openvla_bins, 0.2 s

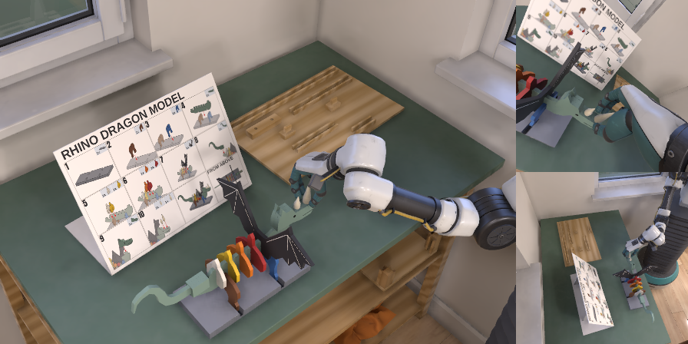R 104 52 1367, -7 70 71, -64 -58 51, 21, tips 15 29 124, 24 63 125, 7 66 126, -9 40 63, -22 39 57. Base. Camera 1152, 3 -72 -70

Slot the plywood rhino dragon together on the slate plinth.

128 127 127 128 128 128 59 128 128 128 128 128 128 128 128 128 128 128 129 128 128 128 128 128 128
